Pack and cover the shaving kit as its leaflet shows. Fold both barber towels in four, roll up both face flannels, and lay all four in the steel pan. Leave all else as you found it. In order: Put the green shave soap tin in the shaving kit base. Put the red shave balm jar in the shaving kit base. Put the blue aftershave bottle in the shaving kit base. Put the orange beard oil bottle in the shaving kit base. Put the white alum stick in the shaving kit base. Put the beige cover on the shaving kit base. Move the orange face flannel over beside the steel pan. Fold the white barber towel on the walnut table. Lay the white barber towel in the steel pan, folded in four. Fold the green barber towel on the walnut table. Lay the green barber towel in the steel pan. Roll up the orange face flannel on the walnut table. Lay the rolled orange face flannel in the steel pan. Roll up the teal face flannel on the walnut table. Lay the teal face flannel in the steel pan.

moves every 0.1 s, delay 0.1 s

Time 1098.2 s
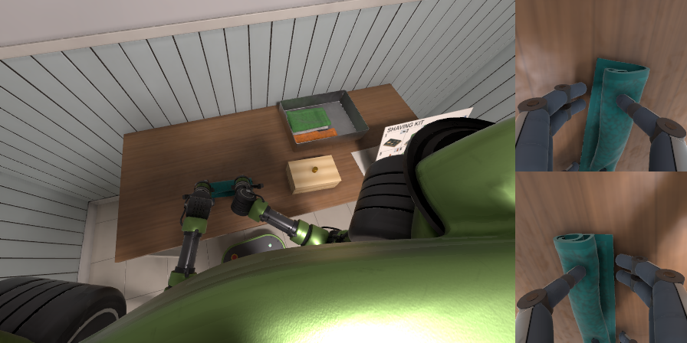C564 R483705324497597522513522403038t500471646i512527647m488527647e563652255 L443705319495597522481477595038t500528645i512473647m488473647e439650204

R500488499509500501500t500498500i500503500m500503500 L501488499t500503501i500497500m500497500
R498490502503500501500 L500490503503499500500
R498493505497500500500t500496500i500504500m500504500 L499493506497499499500t500504500i500496500m500496500
R497495508493500499500 L498495509493499499500
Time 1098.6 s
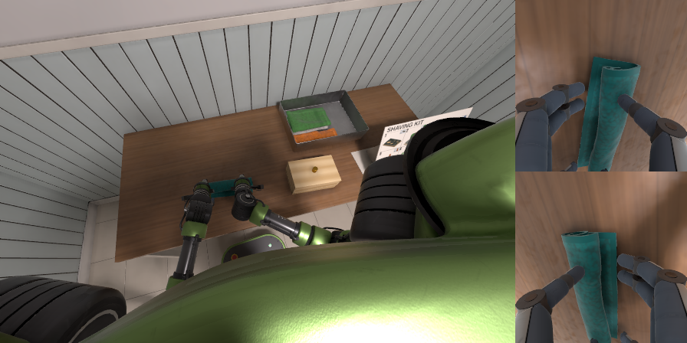C564 R482702325496596529512529405043t500469646i512530647m488529647e564651255 L442702320494596528480471594044t500531646i512470647m488470647e438649202

R497496509491500499500t500496500i500504500m500504500 L497496509491499498500t500504500i500496500m500496500
R496495509490500499500 L497496509490499498500
R497496509489500499500t500495500i500505500m500505500 L497497509490499498500t500505500i500495500m500495500
R497497511488500499500 L498498511488500497500
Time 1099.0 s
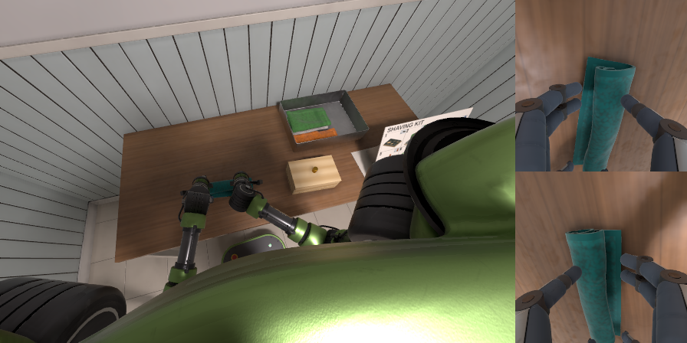C564 R482701327497598520513520403050t500466646i512533647m488533647e561652255 L442701322496598520479480596050t500534646i512467647m488467647e440650207

R498500513487500498500t500494500i500506500m500506500 L498500513487500497500t500506500i500494500m500494500
R498501515486499498500t500495500i500505500m500505500 L497501515486500497500i500495500m500495500
R498502516485499498500t500494500i500506500m500506500 L497502516485500497500t500505500i500494500m500494500
R498502516485500498500t500495500i500505500m500505500 L496502516485500497500t500505500i500495500m500495500
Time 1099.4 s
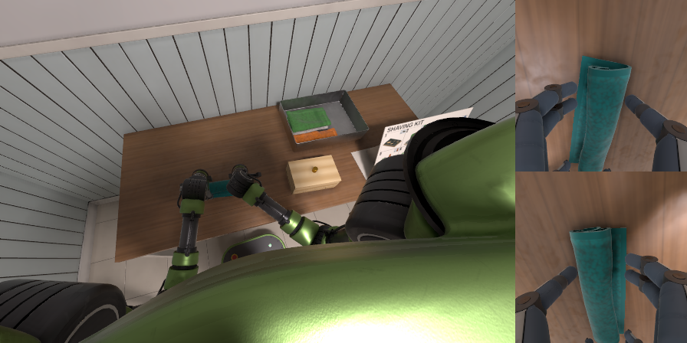C564 R481701331499600506513506401061t500460646i512539647m488538647e554653259 L441701326499600506478494597062t500540646i512461647m488461647e441653218

R498502514487500498500m500504500 L497502514487500497500
R499501509491500499500 L498501509491500498500t500502500
hold
hold
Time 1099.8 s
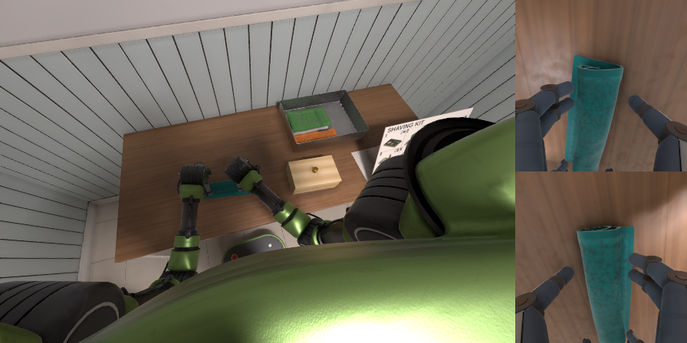C564 R480702334501600492513492401069t500456646i512542647m488543647e546653263 L440702329502600493478508597069t500544646i512458647m488458647e442653229

hold
hold
R500499500
hold
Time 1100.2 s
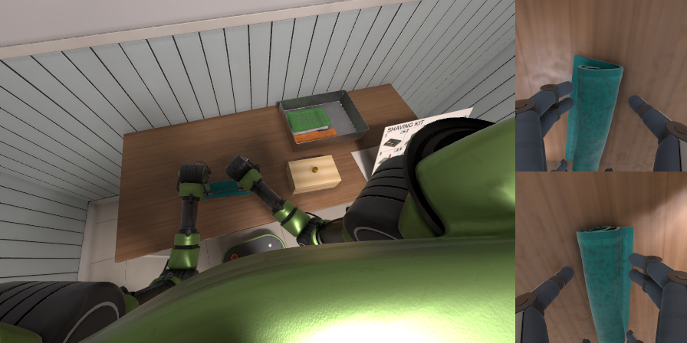C564 R480702335501600491513491401069t500456646i512543647m488543647e546653265 L440702330502600492478509597070t500544646i512457647m488457647e442653231

hold
R500500500
hold
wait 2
R501503501496500499500t500501500m500499500 L501502500496500499500t500499500
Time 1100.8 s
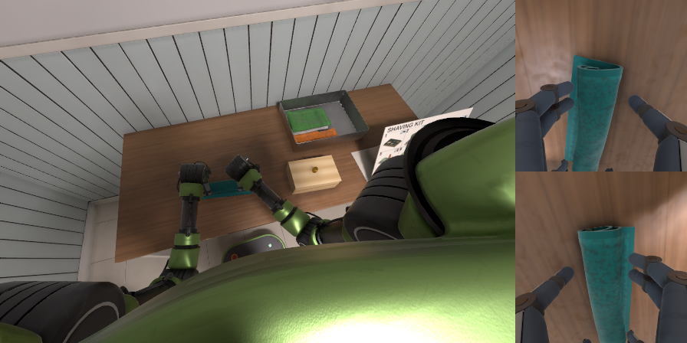C564 R480702335501600491513491401069t500456646i512543647m488543647e545653265 L440702330502600492478509597070t500544646i512457647m488457647e442653231

R501506502491499498500i500499500 L501505501491500498500i500501500
R502508503487499498500t500504500i500497500m500497500 L501507502488500497500t500496500i500503500m500503500
R502509504486499498500t500502500i500498500m500498500 L501509502486500497500t500498500i500502500m500502500
R502509504486499498500t500503500i500497500m500497500 L502509502485500497500t500497500i500503500m500503500
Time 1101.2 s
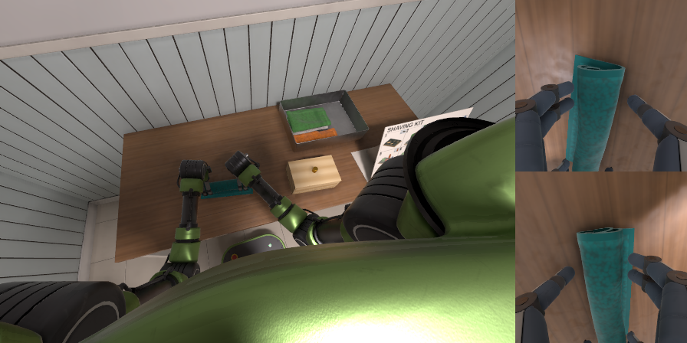C564 R480704336503598482514482403066t500458646i512541647m488541647e543653267 L440704330504598483479517596067t500542646i512459647m488458647e442653235

R502508503486499498500t500502500i500497500m500497500 L502508501486500497500t500498500i500503500m500503500
R502506501t500503500 L502506499490500498500t500497500
Rt500503500i500497500m500497500 Lt500497500i500503500m500503500
R501502498t500503500 L501502498499500499500
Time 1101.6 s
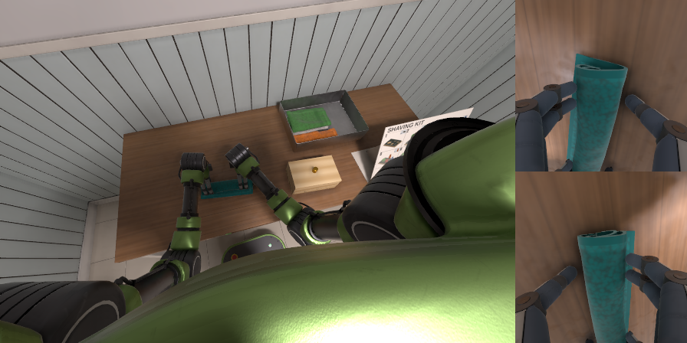C564 R481706336505595469514468406060t500461646i512538647m488538647e539652272 L441706330506595469479532593060t500539646i512462647m488461647e442652244

R501501498501500500500t500506499i500495499m500495499 Lt500494499i500505499m500505499
Rt500509498i500493499m500493499 L500501497501500500500t500491499i500507499m500507499
R500501498t500506499 L500501498t500493499i500505499m500505499
R500501498501500501500t500500501i500500501m500500501 L500501498501500501500t500492499i500507499m500507499
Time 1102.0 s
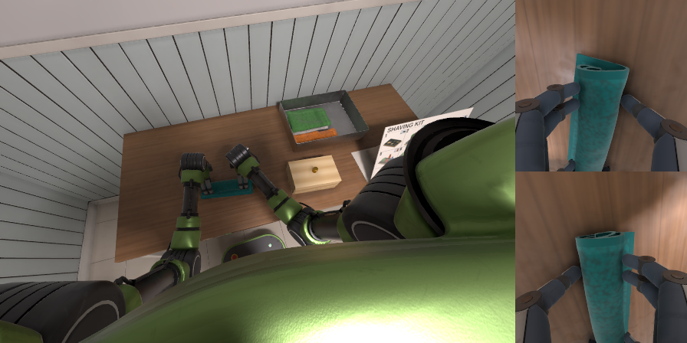C564 R481707336505595469514469406046t500469644i512532646m488532646e539652272 L441707329507595469479531593047t500531645i512467646m488467646e442652244

Rt500502500i500498500m500498500 Lt500493499i500507500m500507500
R501501498501500500500t500506500i500496500m500496500 L501501498502500500500t500493499i500507500m500507500
R501501497502500500500t500509498i500493499m500493499 L501501498502500500500t500494499i500506499m500506499
Rt500508498i500493499m500493499 Lt500494499i500506499m500506499
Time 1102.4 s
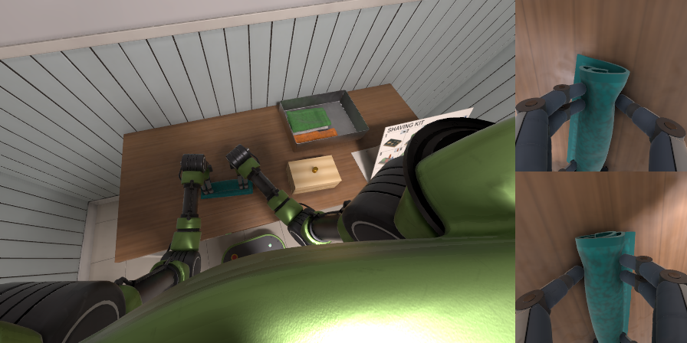C564 R481707336504595470514470406042t500471645i512530646m488530646e539652272 L441707329506595471479530593034t500525644i512474646m488474646e442652243

R500501497t500507499i500493499m500493499 L501501497i500506499m500505499
R500501498501500500500t500505499 L501501497501500500500t500496500m500504500
R500501498501500500500t500505500i500495500m500495500 Lt500496500i500504500m500504500
R501501498t500504500i500496500m500496500 L500501498502500501500i500504500m500504500
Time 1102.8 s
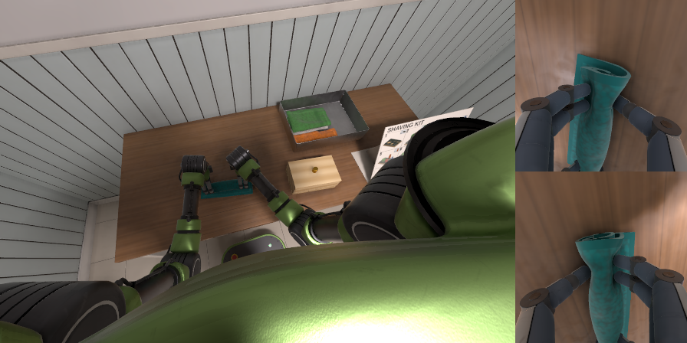C564 R481708335504596471514471405026t500480643i512523645m488523645e540653271 L441708329506596472479529593023t500519643i512479645m488479645e442653242

R501501498502500501500t500504500i500496500m500496500 L500501498t500496500i500504500m500504500
R501500498503500501500t500504500i500495500m500496500 L500501498503500501500i500504500m500505500
R501499498505500501500m500496499 L501500498504500501500t500497500i500504500
R501499498506500501500t500504499i500495499m500495499 L501499498506500501500t500497499i500505499m500505499
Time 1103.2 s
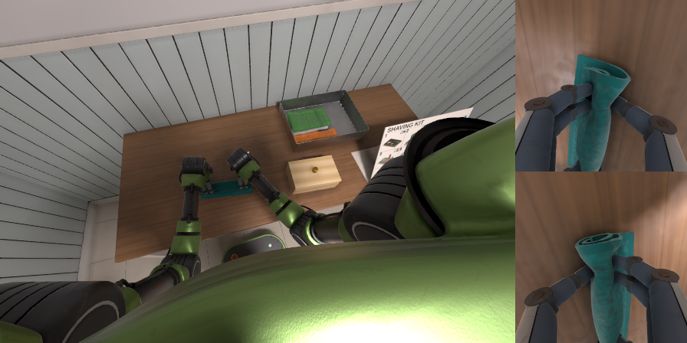C564 R481708335504596474514473405019t500483643i512520646m488520645e541653270 L441708329506596474479527594018t500516643i512481645m488481645e442653241

R500499498506500501500t500504499i500495499m500495499 L501499498506500501500t500496499
R500499499 Li500505499m500504499
L500500499
Rt500503499i500496499m500496499 Lm500504500
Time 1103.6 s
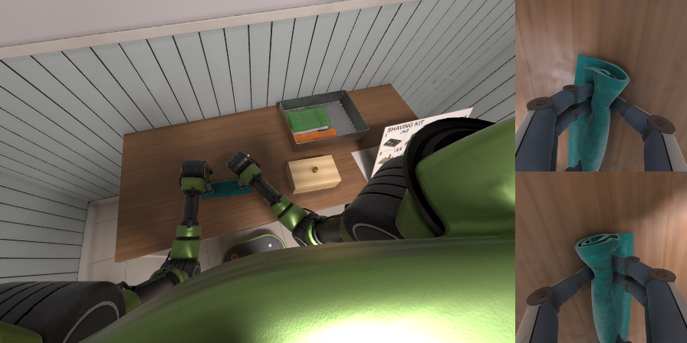C564 R481708335503598479515479403015t500485643i512517645m488517645e542653268 L441707329505598479479522595014t500514643i512484645m488484645e442653237

hold
Lt500497499i500504499
hold
Lt500498500
Li500502500m500502500
Lt500499501m500501500
R501500498 Lt500500501i500501500
Lm500501500
Li500501500m500500501
R500500499 Lt500501500
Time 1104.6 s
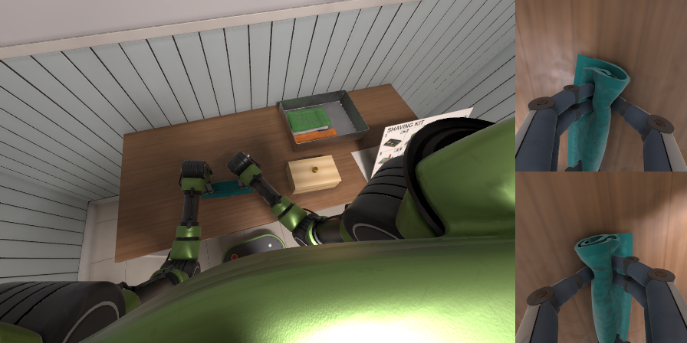C564 R481708335503598479515479403014t500485643i512516645m488516645e543653267 L441707329505598479479521595015t500516645i512484646m488484646e442653237

Rt500504500
Li500501500
hold
Rm500497500 Lm500499500
R501499499502500500500t500502499i500497500 L500500498503500501500
R501497498506500501500t500501500i500498500m500498500 L500499498506500502500
R501496498509500501500t500500501i500499500m500499500 L500497497509500502500
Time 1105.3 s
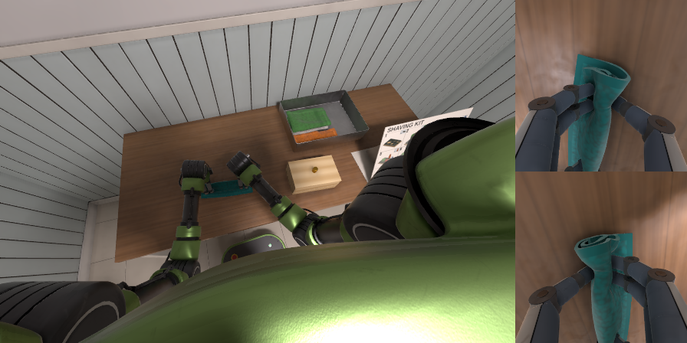C564 R481708335503598480515479403013t500486644i512517646m488516646e543653267 L441707329505598480479521595016t500517645i512483646m488484646e442653237

R501495497511500501500t500499500 L501496497510500503500i500501500
R501494497512500502500 L501495496512500503500
R501494495513500502500t500500501 L501495495513500503500
R501495494514500503500t500500501i500500501m500500501 L501495494515500503500
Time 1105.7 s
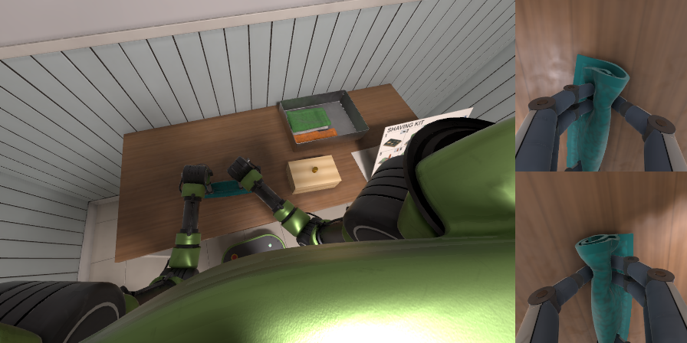C564 R482706334502599490515490402016t500484645i512517646m488517646e546653264 L441706328502599490478511597017t500517645i512483646m488484646e442653231

R501495492515500503500t500499500 L502495493515500503500t500501501i500499500m500499500
R501495492516500503500t500498500i500501501m500501501 L502495492516500504500
R501495492516500503500 L502495492516501504500t500501500
R501496491517500502500 L502496491517500504500t500501500
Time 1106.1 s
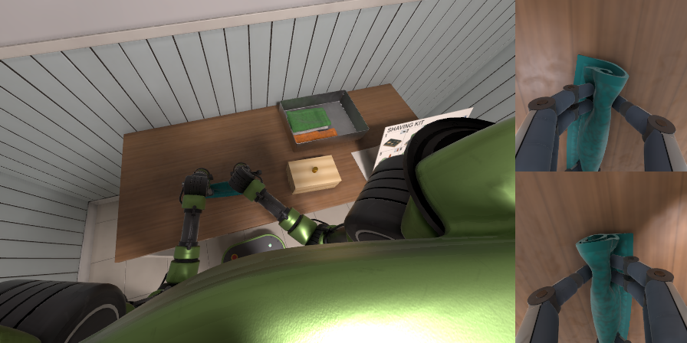C564 R482705333499600506515506401018t500482645i512517647m488517647e553653259 L441705327499600505478494597019t500518646i512483646m488483646e442653220

R502497489518500502500 L503497490518500504500
R502498488520500503500 L503498488519500504500
R502498487520500503500 L503498487520500505500
R503498486521500504500 L503498486521500505500
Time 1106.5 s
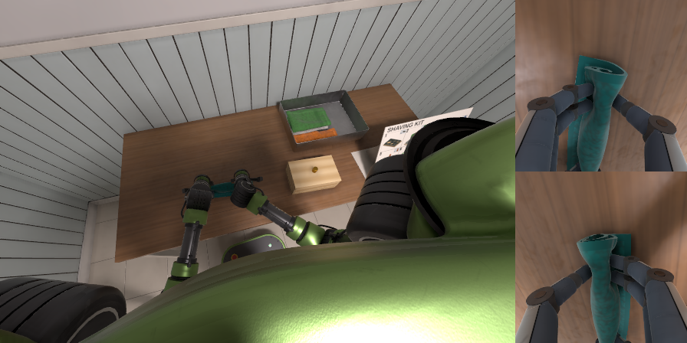C564 R482704330496596527514527405020t500481646i512518647m488518647e562652255 L442704324494596526479473594020t500519646i512482646m488482646e439650206

R502498486521500504500 L504498486521500505500
R502499486521500504500 L504499486521501504500
R502499487520500503500 L504499486520501504500
R502500487518499503500 L504501486518501504500
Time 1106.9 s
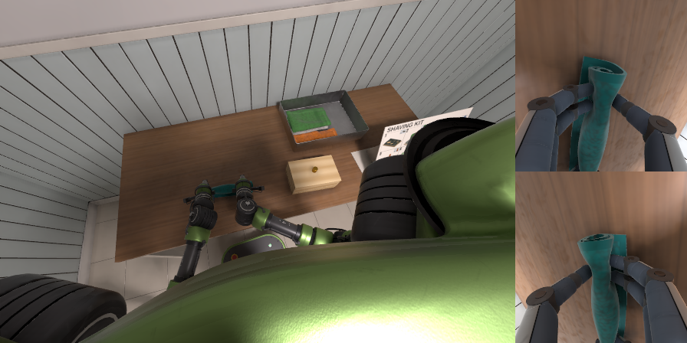C564 R483703327493587548512549413020t500481646i512518647m488518647e569650256 L442703321489587547480452585020t500519646i512482646m488482646e434646196

R502502488514499502500 L504502487514501503500
R501503488510500502500 L504503488510501502500
R502504488508500501500 L504503489508501501500
R502504488507500501500 L504504489507500501500
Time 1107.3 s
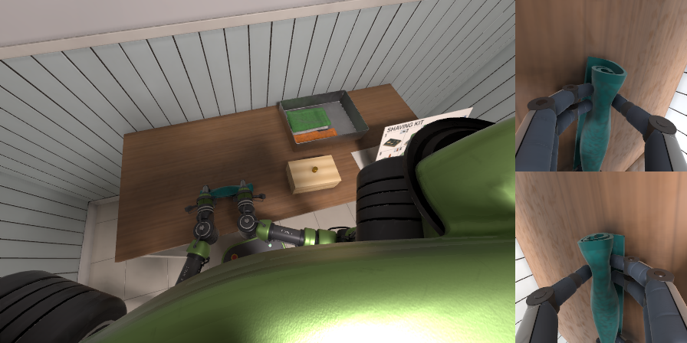C564 R483704324491580560512561421020t500481646i512518647m488518647e572650258 L443704318486580559482440578020t500519646i512482646m488482646e431645192

R502505488506500501500 L503504489507500501500
R502504490505500501500 L503503491506500501500
Rt500499500
L501501497
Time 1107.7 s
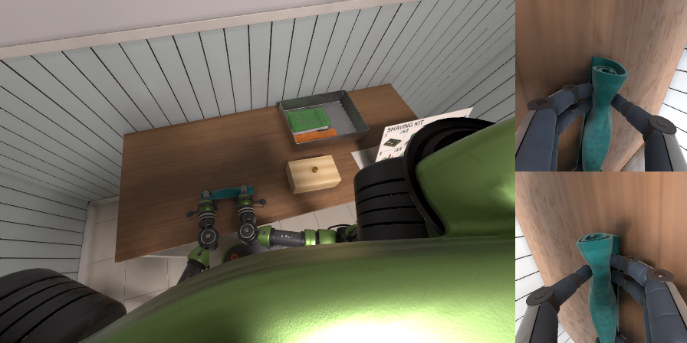C564 R484705320490575565511566426020t500481646i512518647m488518647e573650260 L444705314486575564483434573020t500519646i512482646m488482646e427643190

Rt500500499
Rt500501500 L500500499
hold
Rt500499500i500501499m500501499 Lt500501500i500499500m500499500
R500499499498500500500t500499500 L500499499498500500500
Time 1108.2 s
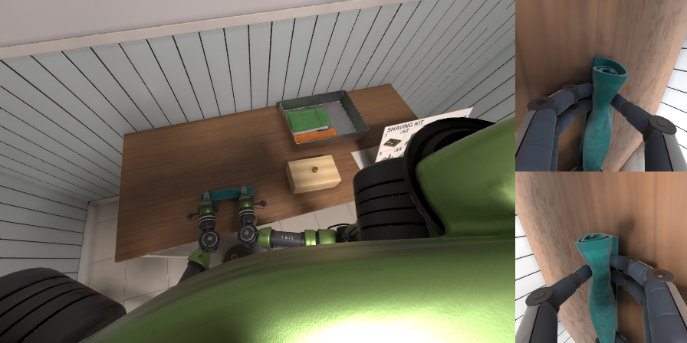C564 R484705320490574566511567427020t500481646i512518647m488518647e573650260 L444705314486574566484433572020t500520646i512482646m488482647e427643190

R500499497495500499500t500499500 L501500497495500499500
R501500496492500499500i500501500m500501500 L501500496492500499500i500499500m500499500
R501500495491500498500t500499500i500502500m500501500 L501500495490500498500m500499500
R502500494490500498500m500501500 L501499495490500498500t500501500i500499500m500498500
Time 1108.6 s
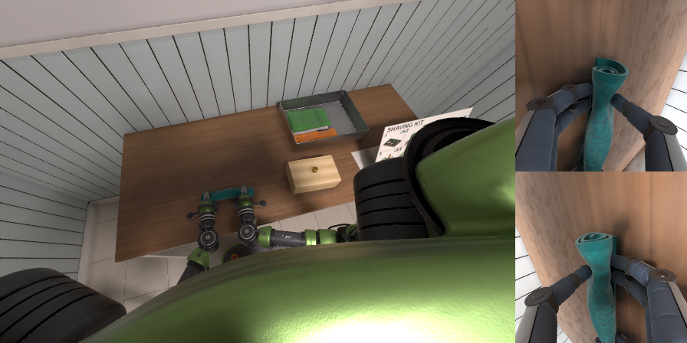C564 R484705319491579561511562422022t500480646i512519646m488519646e573650260 L444705313486579560483438577023t500520646i512481647m488481647e427643189

R501499494490500498500m500501500 L502500494490500498500m500499500
R501500494489500499500t500499500i500501500m500502500 L502500494489500498500t500502500i500498500m500498500
R500500494488500499500t500499500 L502500494488500497500t500501500i500499500m500499500
R501500494488500498500t500498500i500502500m500502500 L502500494488500497500t500502500i500498500m500498500
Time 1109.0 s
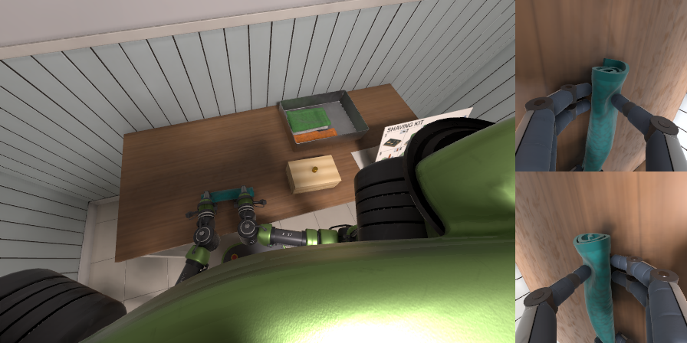C564 R484705317492584553512554417025t500478646i512521646m488521646e574649259 L445705311488584552482446582025t500522646i512480647m488479647e428643189

R501500494487500498500t500499500i500501500m500501500 L502500494488500497500t500501500i500499500m500499500
R501500493487500498500t500498500i500502500m500502500 L502500494488501497500t500502500i500498500m500498500
R501500494487500498500t500499500i500501500m500501500 L502500494487501497500t500500499i500499500m500499500
R501500493487500498500t500498500i500502500m500502500 L502500493487500497500t500502500i500497500m500498500
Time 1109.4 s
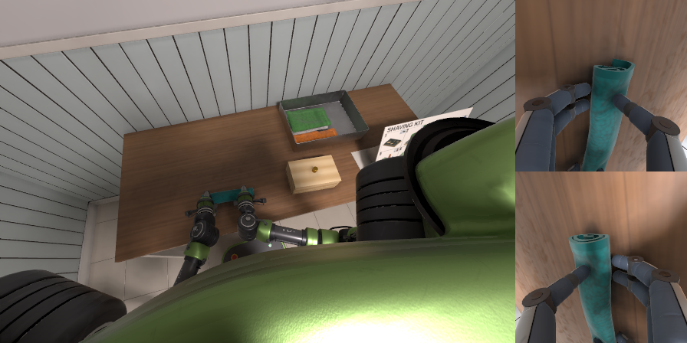C564 R485706315494592539513540409029t500476646i512522646m488523646e573650257 L445706309491592539480460589029t500524646i512478647m488478647e431644190

R501499493488500498500t500499500i500501500m500501500 L503499492487500497500t500501500i500499500m500499500
R501499492488500498500t500498500i500503500m500502500 L503499492488500497500t500503500i500497500m500497500
R501499491488500499500i500502500m500502500 L503499492488500497500t500502500m500498500
R501499492490500499500t500498500 L502499493490500498500
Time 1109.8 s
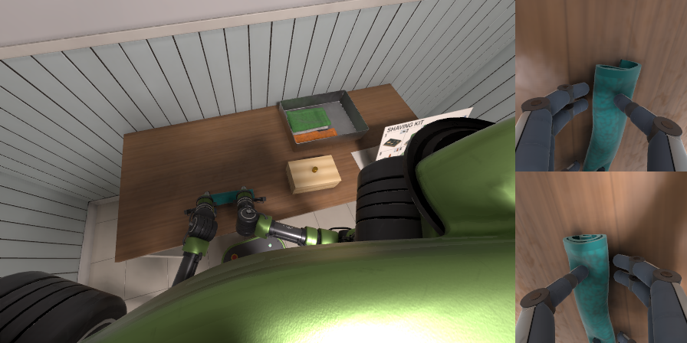C564 R485706312496596527514527405033t500474646i512525646m488524647e572650256 L446706306494596527479473594034t500526645i512475647m488475647e433645192

hold
L501499497
hold
hold
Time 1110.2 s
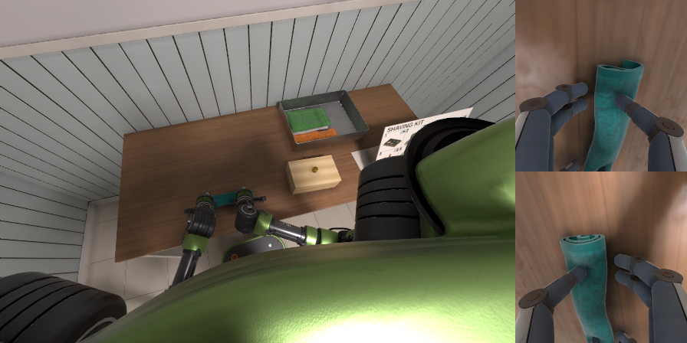C564 R485706311497598522514522403035t500473646i512525646m488525647e571650256 L446706305495598521479478595035t500527645i512475647m488475647e433645193

Rt500501499
Rt500500499i500501500m500501500 Lm500499500
R501498499502500500500 L500498499502500500500t500501500i500499500
R501495499505500501500t500499500i500502500 L500495499505500501500
R501491499508500501500t500499500m500501500 L500491499508500502500t500502500i500498500m500498500
R500489499509500501500m500502500 L500489499510500502500t500501500i500499500m500499500
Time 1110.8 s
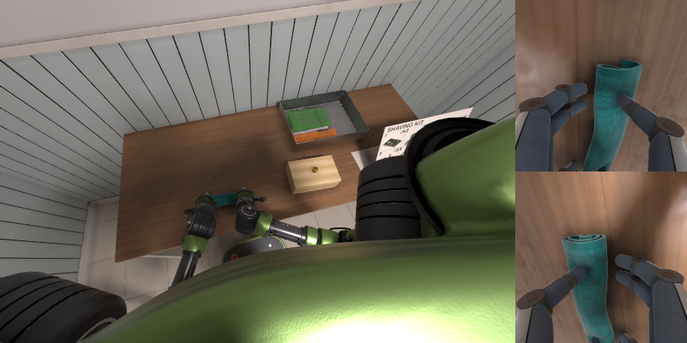C564 R485705311496597524514525404036t500473645i512526647m488526647e572650256 L446705305495597524479476595036t500527646i512474647m488474647e433645192

R500489500t500496500i500504500m500504500 L501489500506500501500t500504500i500496500m500496500
R499491502500499500500t500499500i500501500m500502500 L501491502500500500500t500501500i500499500m500499500
R498493504495499499500t500494501i500506500m500506500 L502493504495500499500t500506500i500494500m500494500
R498495505491499499500t500499501i500501500m500501500 L502495505491500498500t500501500i500499500m500499500
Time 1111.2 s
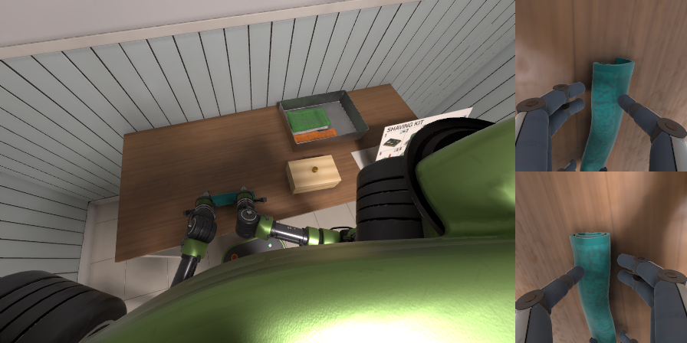C564 R485702311496596528514528405042t500470645i512529647m488529647e573650257 L446701305494596528479471593042t500530646i512471647m488471647e431644191

R498495505490499499500t500493500i500507500m500507500 L502496506490500498500t500507500i500493500m500493500
R498496505489499498500t500499500i500501500m500501500 L502496506489501498500t500501500i500499500m500499500
R498496506489499498500t500492500i500508500m500508500 L501497506489501498500t500508500i500492500m500492500
R498498507489499498500t500498500i500501500m500501500 L500498507489500497500t500502500i500498500m500498500
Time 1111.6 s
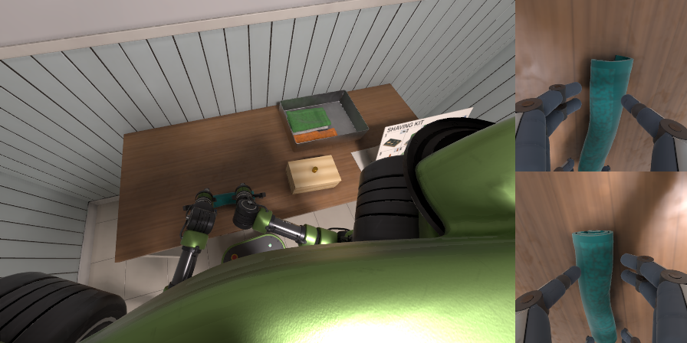C564 R484701312497598518516519403050t500466646i512533647m488533647e570650255 L447700307495598518478481596050t500534646i512467647m488467647e434646195

R498500508490499499500t500491500i500509500m500509500 L499500508490500497500t500508500i500491500m500491500
R498502508490500499500t500498500i500502500m500502500 L499501508490500497500t500502500i500498500m500498500
R498502508490500499500t500492500i500509500m500509500 L499502508490500498500t500508500i500491500m500491500
R499503508490500498500t500499500i500501500m500501500 L498502508490500498500t500502500i500499500m500499500
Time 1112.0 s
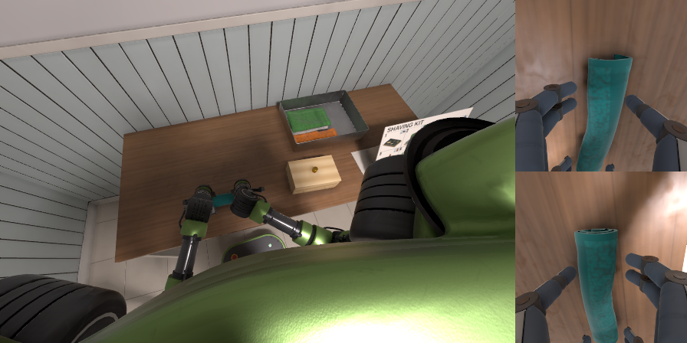C564 R484701314499600507516507402062t500459646i512539647m488539647e565651255 L447701309499600507478493597062t500540646i512461647m488461647e437649201

R499502509491500498500t500492500i500509500m500509500 L498502508490500498500t500508500i500491500m500491500
R499503509491500498500t500493500 L498503508490500498500t500507500
R499502507492500499500t500494500 L499502507492500498500
hold
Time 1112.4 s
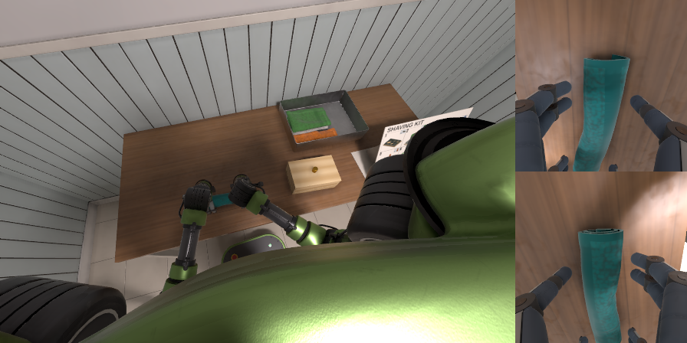C564 R483702317501600497516497401077t500452646i512546647m488547647e559652256 L446702311501600496478504597077t500548646i512453647m488454647e440651209

hold
hold
L500499499
hold
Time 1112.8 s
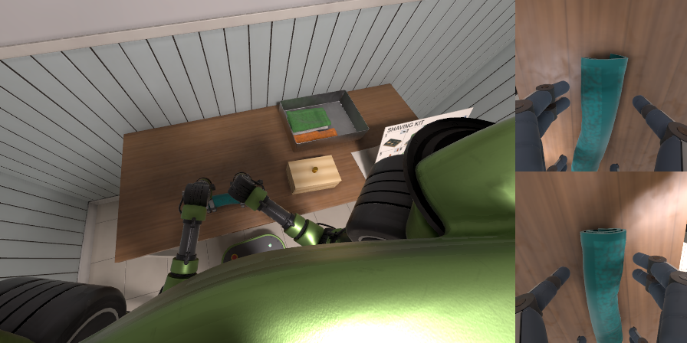C564 R483702318501600493516493402080t500451646i512548647m488548647e557653256 L446702312502600493478507597081t500550646i512452647m488452647e440652213

hold
R500502499 L500502500
R500506499499501499500 L500506500499500500500
R500510499 L500510499498500500500t500498500i500501500m500501500
R500512499498502500500 L499512499t500494500i500504500m500504500
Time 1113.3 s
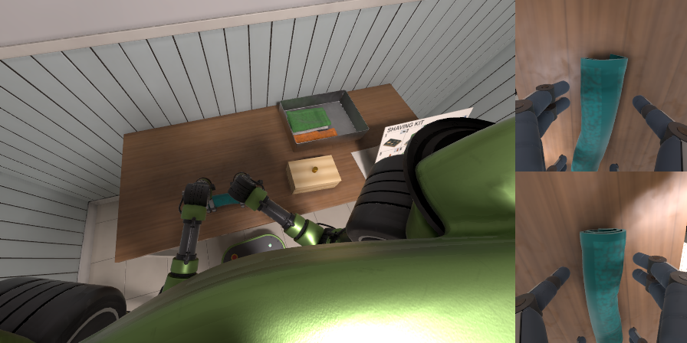C564 R483703318501600493516492402080t500451646i512548647m488548647e557653257 L446703312502600493478507597081t500550646i512452647m488452647e440652213

R500513499498502500500t500502500i500498500m500498500 L499513499498500500500t500498500i500501500m500501500
R500513498498502500500t500506500i500495500m500495500 L499513499498500499500t500501500
R500510498t500502500i500498500m500499500 L500511499i500498500m500498500
R500506498499501500500t500499500i500501500m500501500
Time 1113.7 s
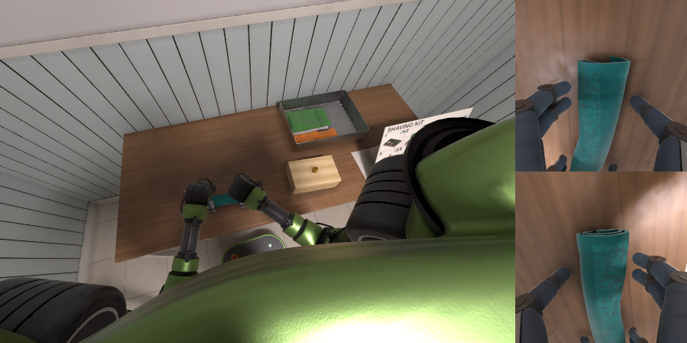C564 R483707317501600491514491401077t500452646i512547647m488547647e556653257 L446707312502600491478510597076t500547646i512454647m488454647e441652214

hold
Rt500500499i500499500m500499500 Lt500499500i500500499
Rt500503500i500497500m500498500 Lt500498500i500501500m500501500
Rt500507500i500494500m500495500 Lt500495500i500504500m500504500
R500500499t500502500i500499500m500498500 L500500499t500491499i500507500m500507499
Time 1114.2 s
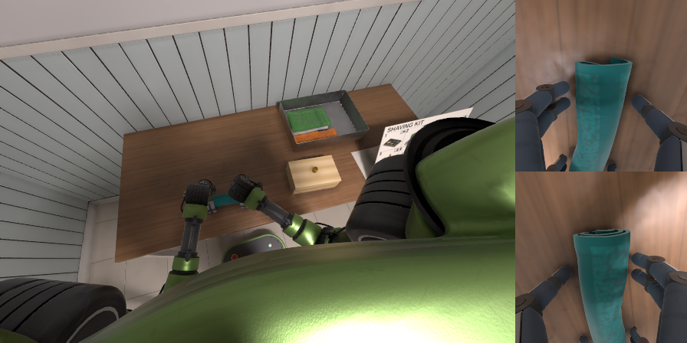C564 R483708317501599490513490401075t500453645i512545647m488546647e556653257 L446708312503599490478510597078t500548646i512453647m488453647e441652214

Ri500499500 Lt500490500i500507500m500508500
Rt500499500m500499500 Lt500492499i500507499m500507499
Rt500501500i500499500 Lt500500501i500501500m500501500
R501500499t500502500 Lt500503500i500501500m500500499
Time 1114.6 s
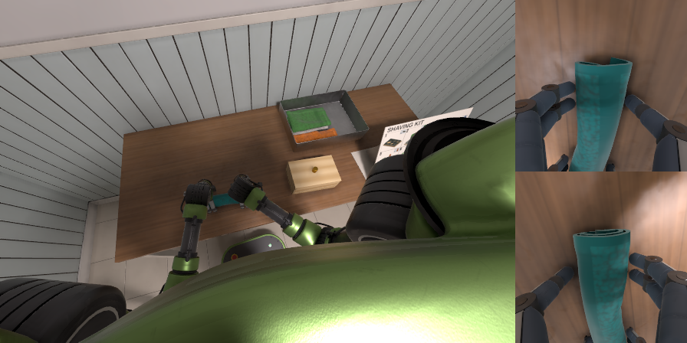C564 R483708317501599490513490401070t500456645i512543647m488544647e556653257 L445708312503599490478510597061t500538645i512460647m488460647e441652214

Rt500506500i500496500m500496500 L501500499i500499500m500499500
Rt500509499i500493499m500493499
Rt500510499i500492499m500492499
R500500499t500498500i500499500m500499500
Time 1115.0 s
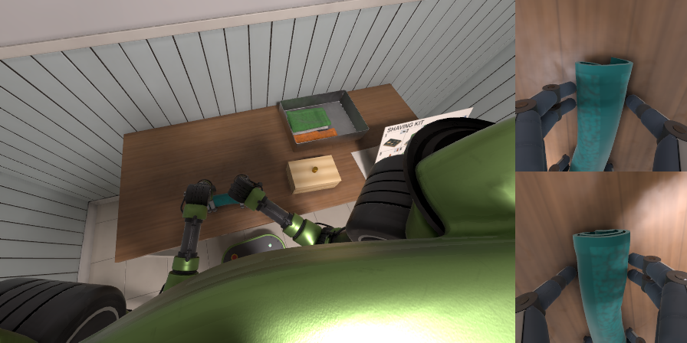C564 R483708317501599490513490401062t500461645i512540647m488540647e556653257 L445708312503599490478510597064t500541645i512460646m488460646e441652214

Ri500503501
hold
Ri500502500m500502500
L500500499
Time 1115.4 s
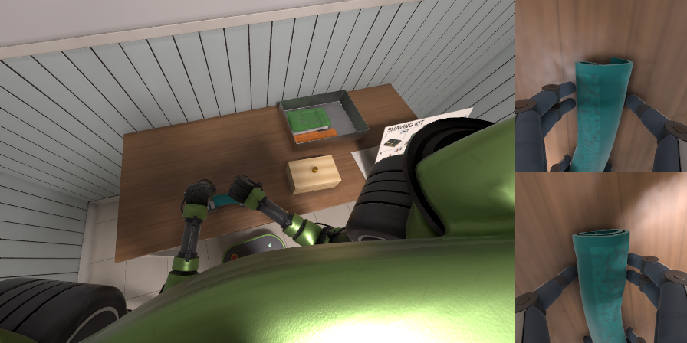C564 R483708317501599490513490401062t500460646i512539647m488539647e556653257 L445708312503599490478510597064t500541645i512460646m488460646e441652214

Rt500500501i500499500m500499500 Lt500499500i500501500m500501500
Rt500502500i500498500m500498500 Lt500497500i500502500m500502500
R501500499t500506500i500495500m500495500 Lt500494500i500504500m500504500
Rt500510498i500493499m500493499 Lt500490499i500507500m500507500
Rt500510498i500493499m500492499 Lt500490499i500508500m500508500
Rt500508499i500493499m500493499 L501500498i500507499m500507499
R500500498t500505500i500494500m500494500 Lt500494499i500507499m500507499
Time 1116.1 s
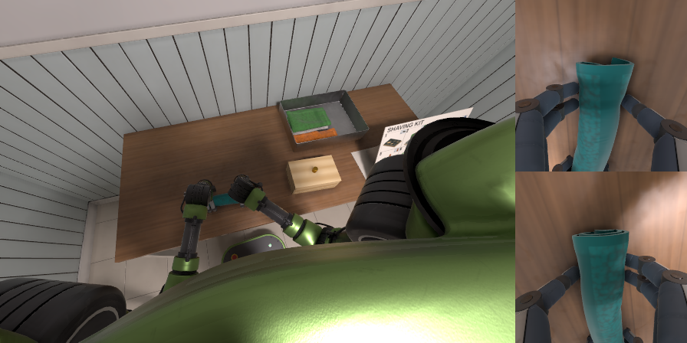C564 R483709317501599490513490401046t500469644i512533646m488532646e556653257 L445709312503599490478510597048t500531645i512467646m488467646e441652214

Rt500505500i500494500m500495500 Lt500494499i500506499m500506499
Rt500503500i500496500 Lt500497500i500504500m500504500
hold
hold
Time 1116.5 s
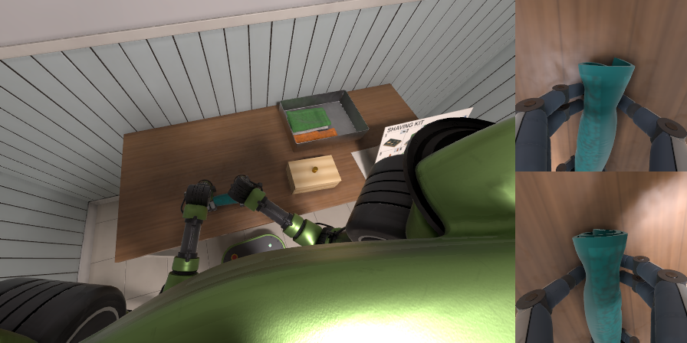C564 R483709317501599490513490401036t500474644i512527646m488527646e556653257 L446709311503599490478510597036t500526644i512473645m488473645e441652214

R501500499t500499501i500500501 L500500498t500501501i500500501m500500501
Rt500498501m500500501 Lt500501501i500499501m500499501
Rt500497501i500501501m500501501 Lt500502501
R500500499t500499501i500499500 Lt500501500
Rt500501500i500498500m500499500 Lt500498500i500502500m500502500
Rt500505499i500495499m500496499 Lt500495499i500504499m500504499
Rt500509498i500493499m500493499 Lt500491498i500507498m500507498
